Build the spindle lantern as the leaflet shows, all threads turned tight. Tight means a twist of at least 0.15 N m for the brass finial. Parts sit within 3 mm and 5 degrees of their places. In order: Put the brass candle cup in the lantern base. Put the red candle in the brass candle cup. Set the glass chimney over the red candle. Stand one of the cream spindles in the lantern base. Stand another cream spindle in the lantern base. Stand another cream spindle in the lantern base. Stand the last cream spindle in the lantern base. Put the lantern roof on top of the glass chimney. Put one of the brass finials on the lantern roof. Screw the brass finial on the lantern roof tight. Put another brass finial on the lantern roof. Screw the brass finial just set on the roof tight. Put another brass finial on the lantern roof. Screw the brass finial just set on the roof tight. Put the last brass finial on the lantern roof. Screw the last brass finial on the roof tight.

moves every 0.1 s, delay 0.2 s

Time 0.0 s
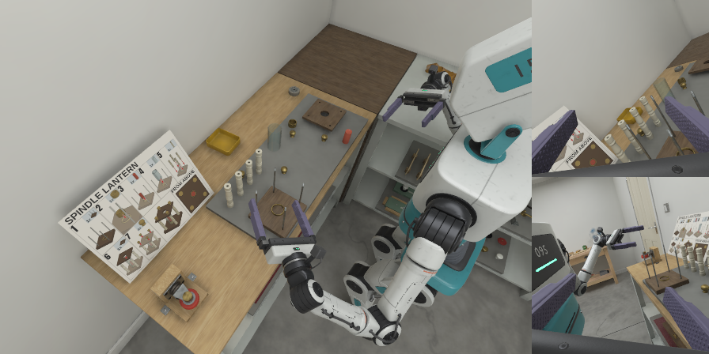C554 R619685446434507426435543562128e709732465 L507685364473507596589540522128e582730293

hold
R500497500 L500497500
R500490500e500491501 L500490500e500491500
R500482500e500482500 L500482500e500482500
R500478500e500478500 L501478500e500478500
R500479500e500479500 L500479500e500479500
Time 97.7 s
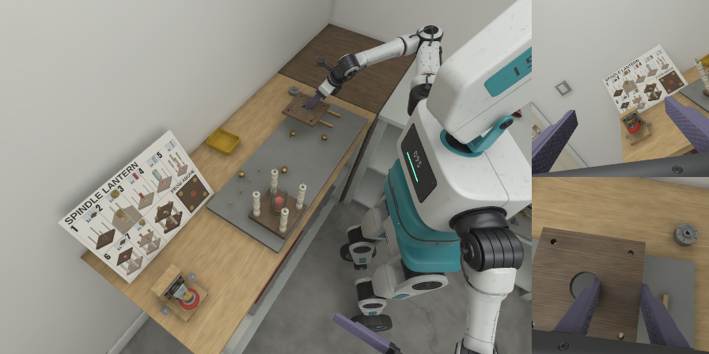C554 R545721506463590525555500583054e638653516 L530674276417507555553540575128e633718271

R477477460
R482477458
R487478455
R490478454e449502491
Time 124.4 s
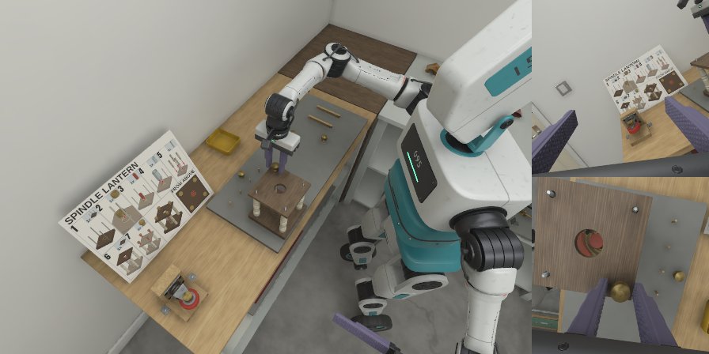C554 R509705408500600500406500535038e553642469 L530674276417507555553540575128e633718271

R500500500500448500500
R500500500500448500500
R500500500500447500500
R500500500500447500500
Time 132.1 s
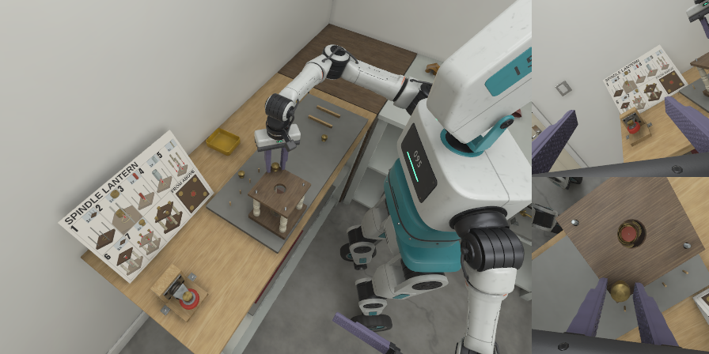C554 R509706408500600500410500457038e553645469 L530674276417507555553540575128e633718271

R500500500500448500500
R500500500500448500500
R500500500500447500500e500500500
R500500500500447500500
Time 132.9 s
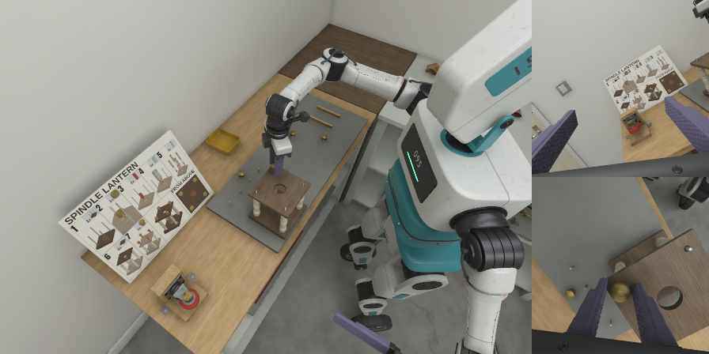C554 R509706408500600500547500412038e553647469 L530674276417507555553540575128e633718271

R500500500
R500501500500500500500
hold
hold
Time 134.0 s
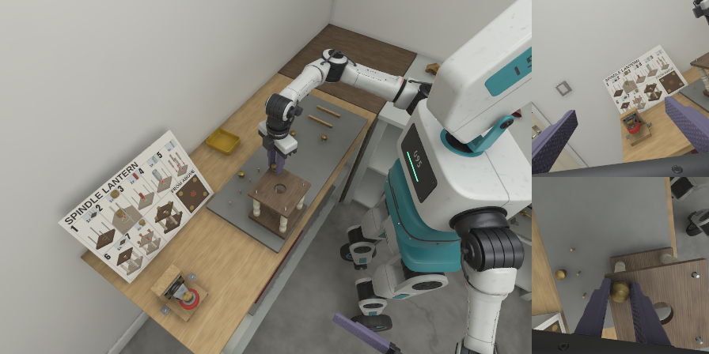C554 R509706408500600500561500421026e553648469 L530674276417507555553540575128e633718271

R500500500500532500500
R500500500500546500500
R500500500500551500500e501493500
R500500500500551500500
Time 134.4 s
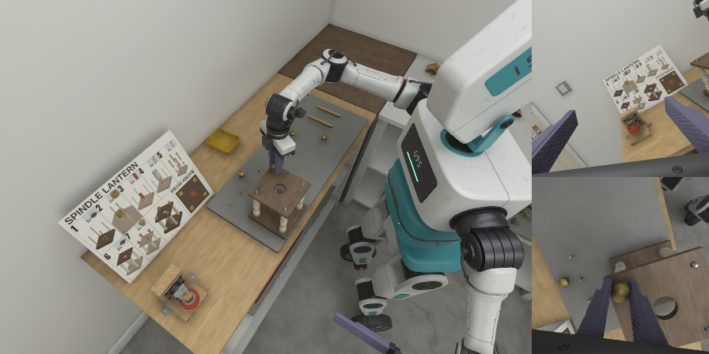C554 R509706408500600500533500406026e553647469 L530674276417507555553540575128e633718271

R500500500500551500500
R500500500500551500500
R500500500500551500500
R500500500500551500500
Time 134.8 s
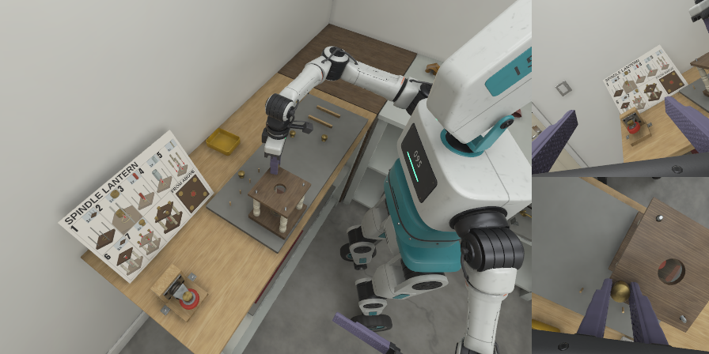C554 R509706408500600500457500410026e553645469 L530674276417507555553540575128e633718271

R500500500500551500500
R500500500500551500500
R500500500500551500500
R500500500500551500500
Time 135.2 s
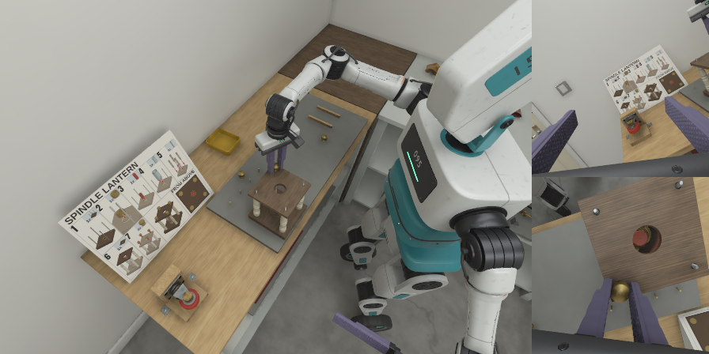C554 R509706408500600500406500466026e553644469 L530674276417507555553540575128e633718271

R500500500500551500500e501493499
R500500500500551500500
R500500500500551500500
R500500500500546500500
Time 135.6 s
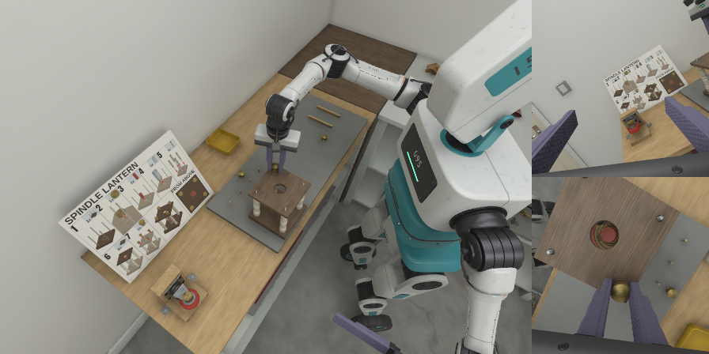C554 R509706408500600500409500542026e553642469 L530674276417507555553540575128e633718271

R500500500500535500500
R500500500500528500500
R500500500500527500500
R500500500500527500500
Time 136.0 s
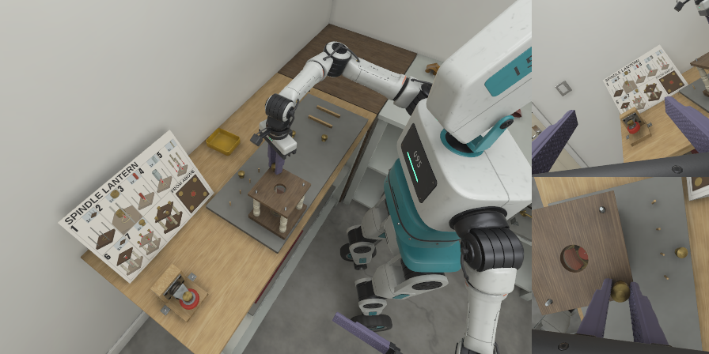C554 R509706408500600500451500587026e554641469 L530674276417507555553540575128e633718271

R500500500500526500500
R500500500500526500500
R500500500500526500500
R500500500500521500500
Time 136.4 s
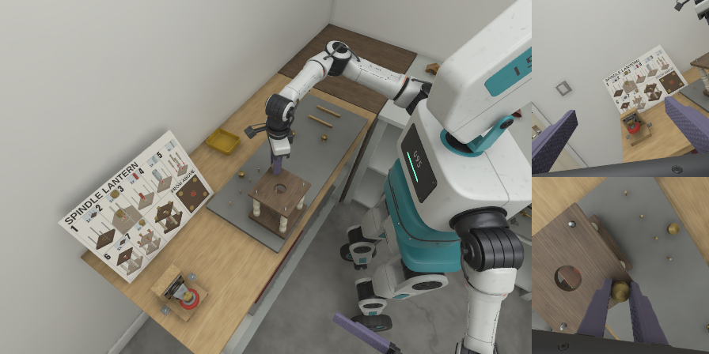C554 R509706408500600500489500599026e554641469 L530674276417507555553540575128e633718271

hold
R500500500500503500500
hold
hold
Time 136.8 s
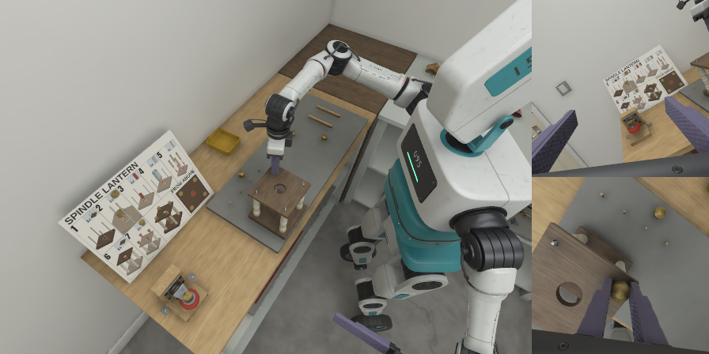C554 R509706408500600500512500599026e554640469 L530674276417507555553540575128e633718271

R500500500500501500512
hold
hold
hold
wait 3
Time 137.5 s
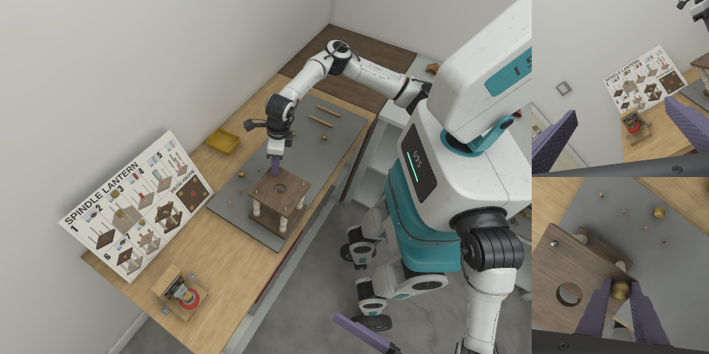C554 R509706408500600500513500599038e554640469 L530674276417507555553540575128e633718271

hold
R500492500
R500483502500499500500
R502476509500497500500e506487506
R505472519500495500500e510485513
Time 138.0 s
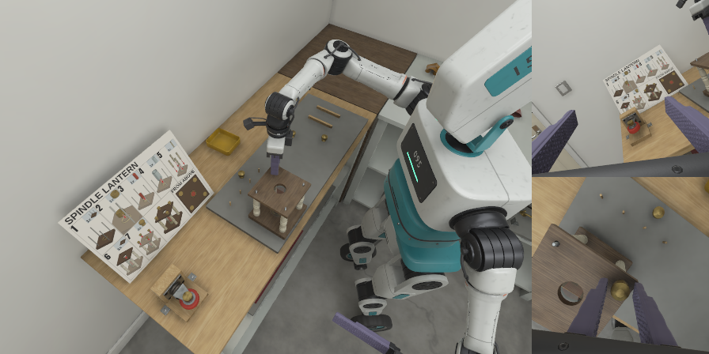C554 R509702409500600500512500599038e554639469 L530674276417507555553540575128e633718271

R509475532500492500500
R511481542500490500500
R512490546500489499500
R512500545500488499510
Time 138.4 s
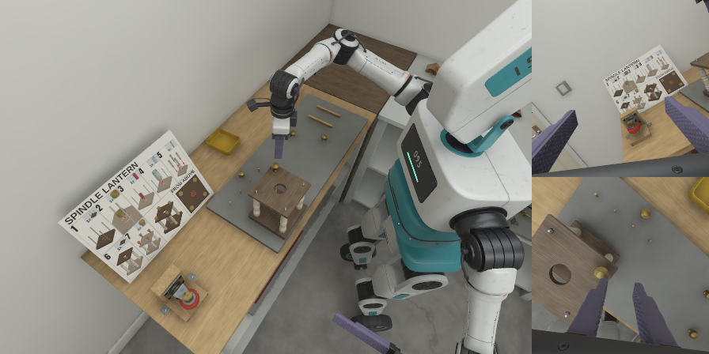C554 R513692422499600500501500600038e561635479 L530674276417507555553540575128e633718271

R511512543500488500500
R511523542501488500500
R511530541501488499500
R511532540500489499500
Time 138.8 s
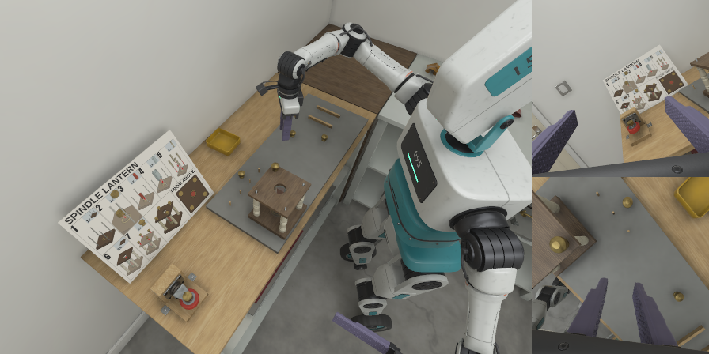C554 R518696441499600500482500598048e571640494 L530674276417507555553540575128e633718271

R511533540500489500500
R510532540500488500500
R510532540501488500500e527511519
R510532540501488500500
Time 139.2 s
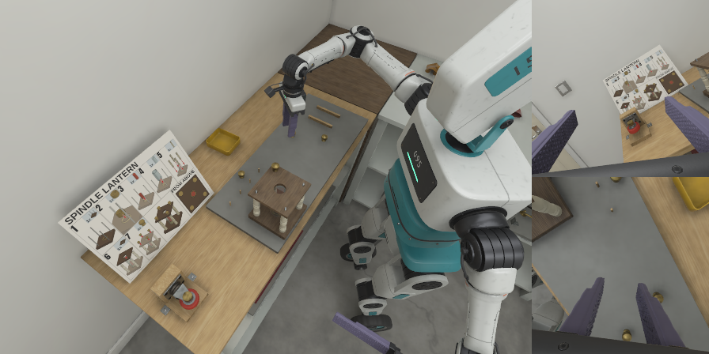C554 R523711459500600499465501594048e583648505 L530674276417507555553540575128e633718271

R511532540500488500500
R511532539500489500500
R509531535500490500500
R507529529500491500500
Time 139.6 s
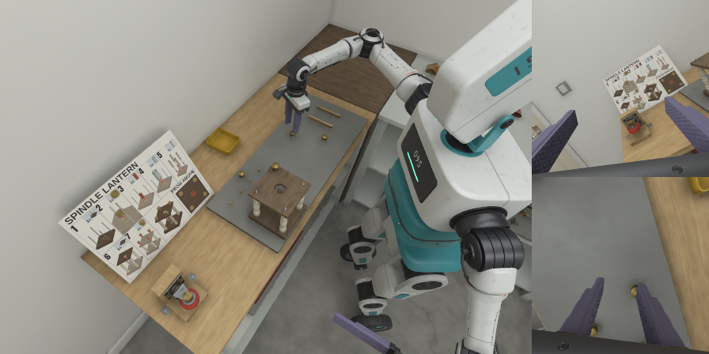C554 R528725476500600500449500586048e595653511 L530674276417507555553540575128e633718271

R504523518501495500500
R502515509501498500500
R501507503
hold
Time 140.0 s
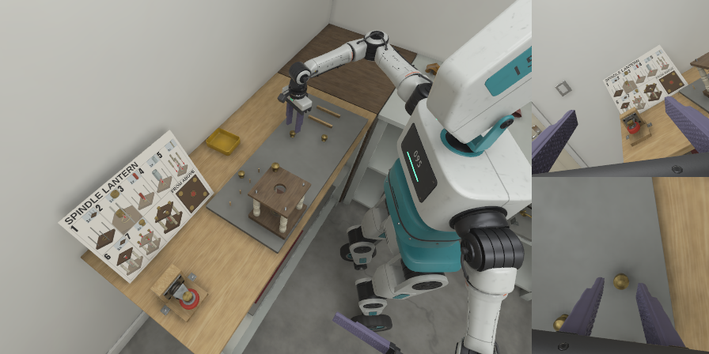C554 R530735485501600500441500581048e599656513 L530674276417507555553540575128e633718271

R500500500
hold
R500501500
R500505500
R500510500
R500517500
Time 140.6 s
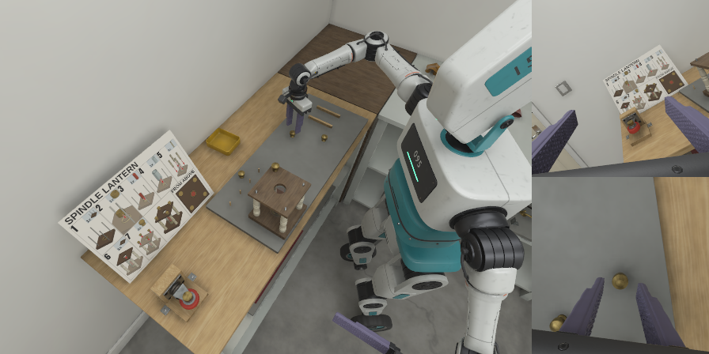C554 R530736486500600500441500581048e599657513 L530674276417507555553540575128e633718271

R500521500
R500518500
R500513500
R500507500
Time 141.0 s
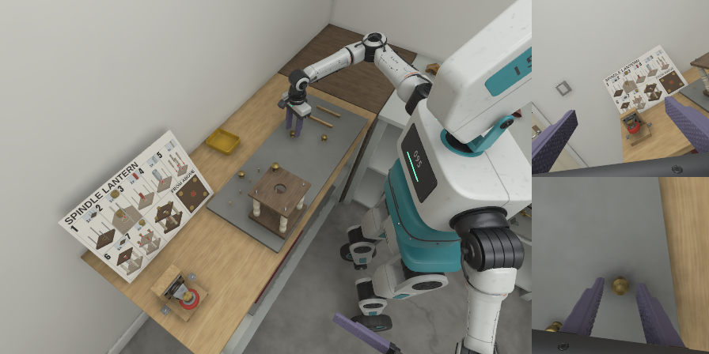C554 R530744485501600500441500581048e598658513 L530674276417507555553540575128e633718271

hold
hold
hold
R500500500500500500466
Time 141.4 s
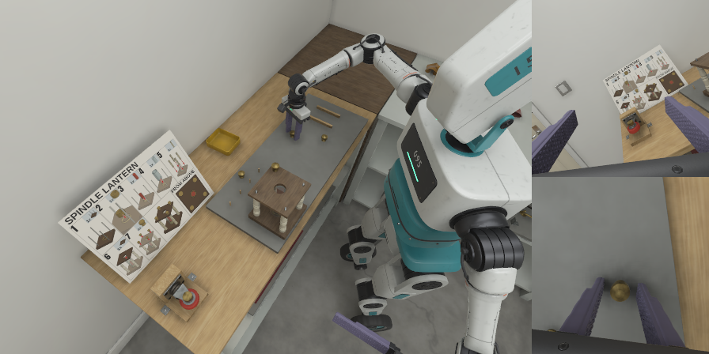C554 R530746485500600500441500581048e597659512 L530674276417507555553540575128e633718271

hold
hold
hold
hold
hold
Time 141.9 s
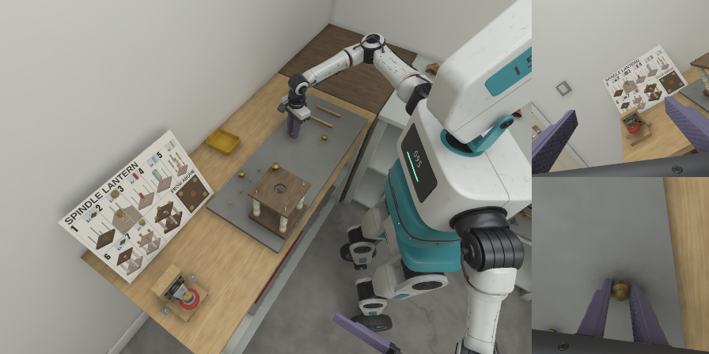C554 R530746486500600500441500581025e597659512 L530674276417507555553540575128e633718271

R500495500
R500487499
R500477495500497500500
R500468487500493500500
R500466477500489500500
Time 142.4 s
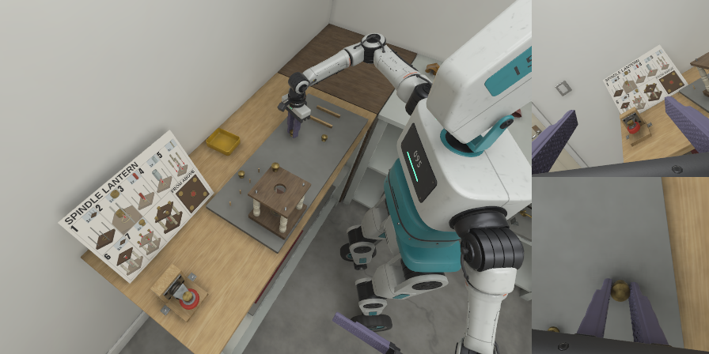C554 R530743485500600500441500580025e598658513 L530674276417507555553540575128e633718271

R500470468500485500500e489490495
R500473463500482500500e484488493
R501473461500481499500
R501474461500482499500
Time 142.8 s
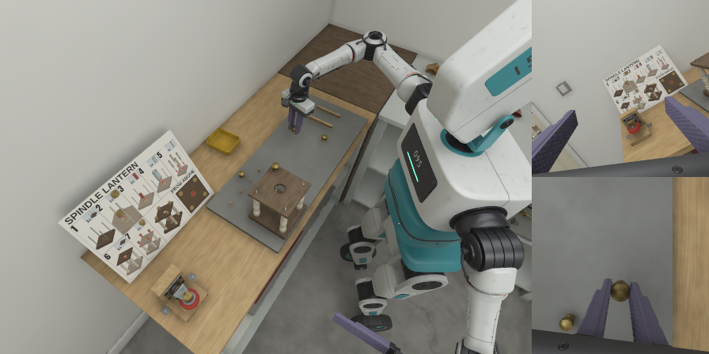C554 R530729474499600500426499567025e594654511 L530674276417507555553540575128e633718271

R500474461499482500500
R500474461499481500500
R501474461500481500500
R501474461500481500500
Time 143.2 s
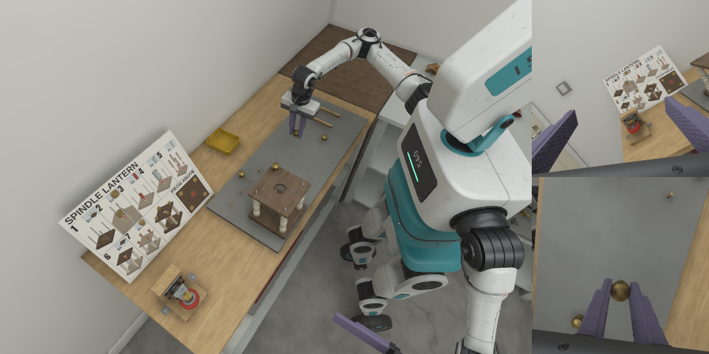C554 R530717457500600500410500544025e585650506 L530674276417507555553540575128e633718271

R501474461499481499500e477484480
R500474462499481499500
R500474462500482500500
R500474461500482500500
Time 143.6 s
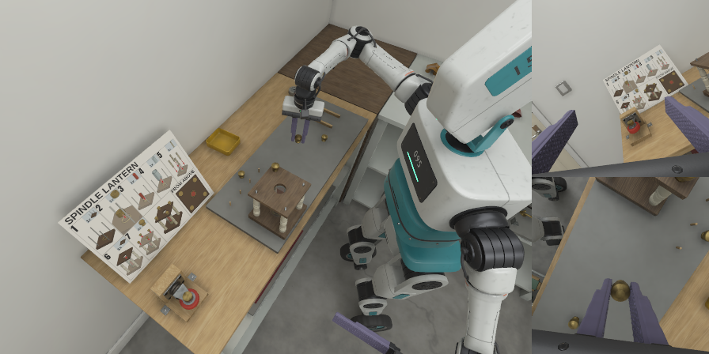C554 R530705439500600500401500516025e574643498 L530674276417507555553540575128e633718271

R500474461500481500500
R501474461499481500500
R501474461499481500500
R500474461500481500500e485482468
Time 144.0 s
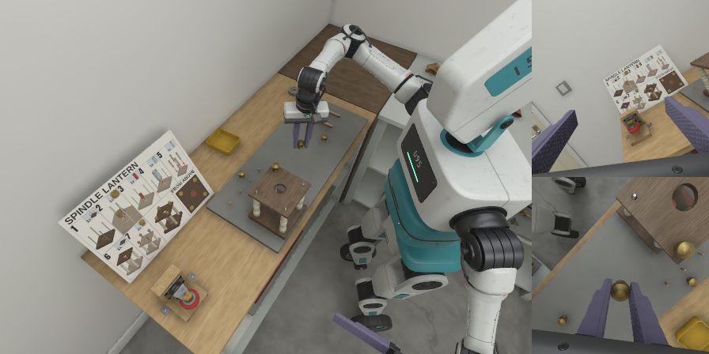C554 R530694422500600501401500487025e565637485 L530674276417507555553540575128e633718271

R500474461500481500500
R500477463500482500500
R500483466499482500500
R500497473499481500500
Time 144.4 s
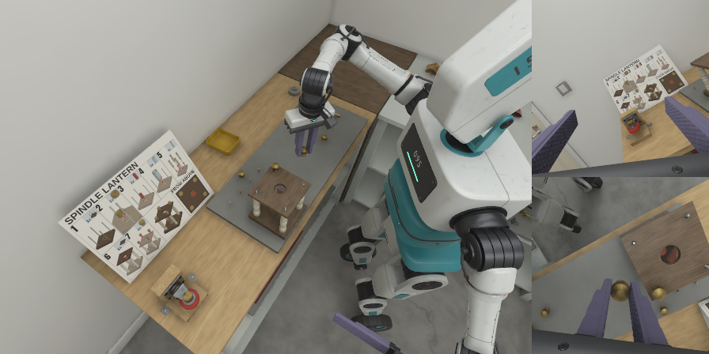C554 R530682405501600501409501458025e558630470 L530674276417507555552540575128e633718271

R501516484500481501500
R500531493500484501500
R499538498499488500500
R500535500499493500500
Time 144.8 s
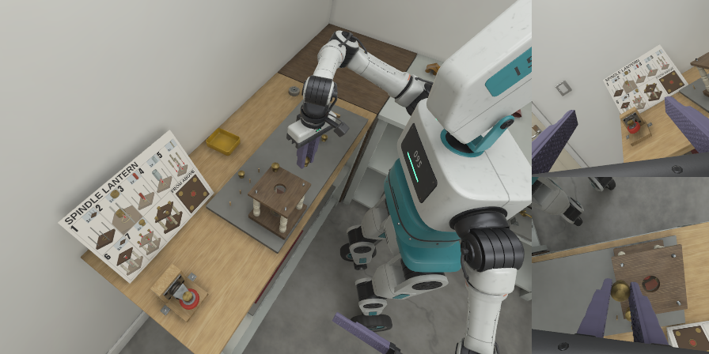C554 R530684395500600501424500435025e554633464 L530674275417507555553540575128e633718271

R500525500500497500500
R500514500
hold
R500501500
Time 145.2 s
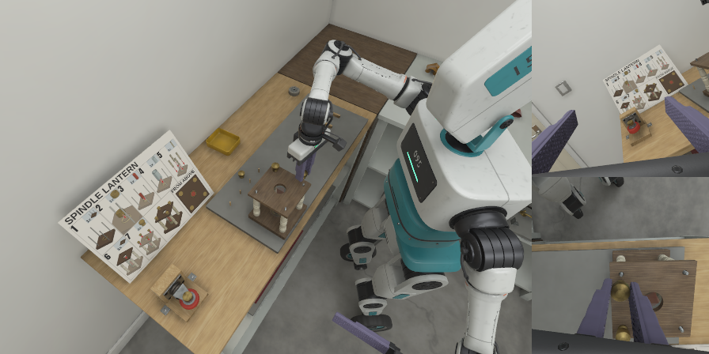C554 R530698395500600500431500428025e553639465 L530674276417507555553540575128e633718271

hold
hold
R502501499
R504503497
R505505496
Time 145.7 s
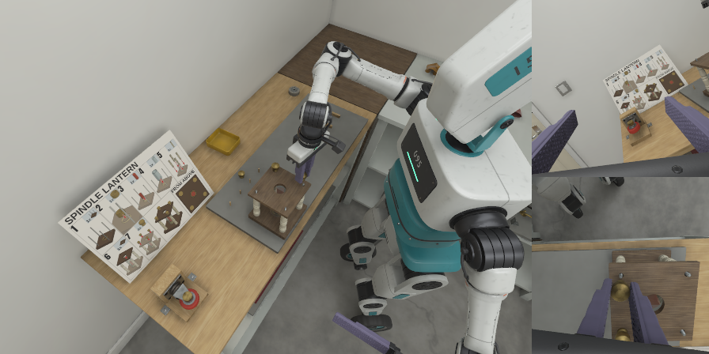C554 R530698394500600500431500428025e553639466 L530674276417507555553540575128e633718271

R504507497
R503507498
R501507499
R500508500
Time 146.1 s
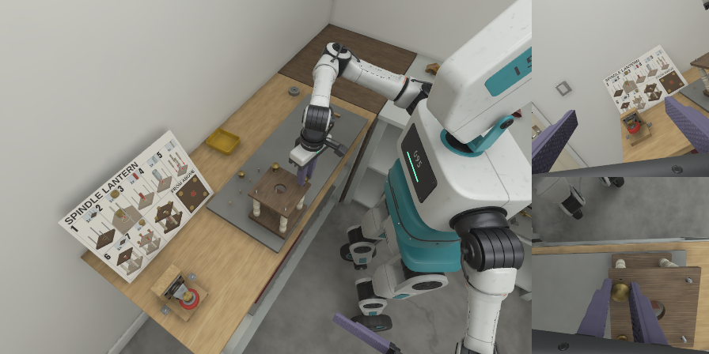C554 R532701393500600500431500428025e552640465 L530674276417507555553540575128e633718271

R500508500
R500506500
R500508500
hold
